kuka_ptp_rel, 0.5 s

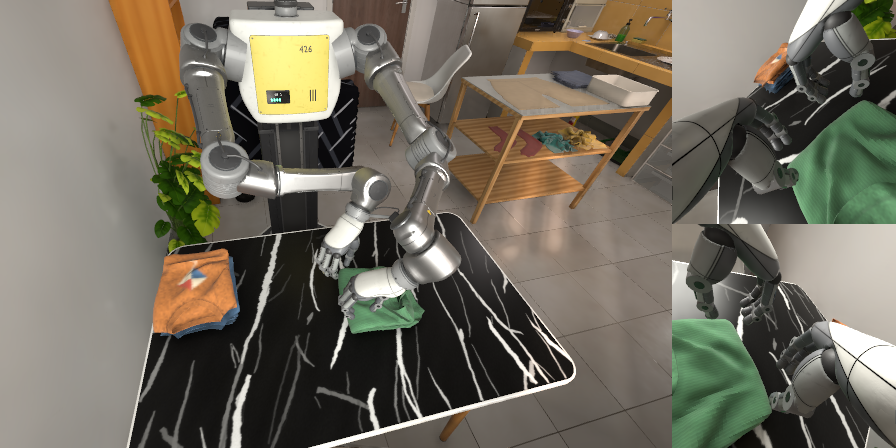R joints 67 10 -83 90 48 -115 150, 577 51 813, -1 -1 -100, 53 -85 0, 36, tips 14 25 134, 25 76 135, 6 77 135, -12 77 131. L joints 58 25 -45 61 94 -78 -69, 702 73 814, -2 -6 -100, 22 97 -6, 36, tips 14 -25 134, 25 -77 135, 6 -77 135, -11 -77 132. Torso joints 717. Base. Camera 1094 -113 1461, -71 20 -67, 23 97 4

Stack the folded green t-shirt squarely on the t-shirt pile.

R: PTP_REL {A1 1.49, A2 -2.53, A3 -1.54, A4 -5.07, A5 4.15, A6 1.33, A7 5.25}
R: GRIP(36.1)
L: PTP_REL {A1 1.00, A2 -2.28, A3 -2.37, A4 -1.28, A5 -2.24, A6 0.10, A7 -0.33}
L: GRIP(35.6)
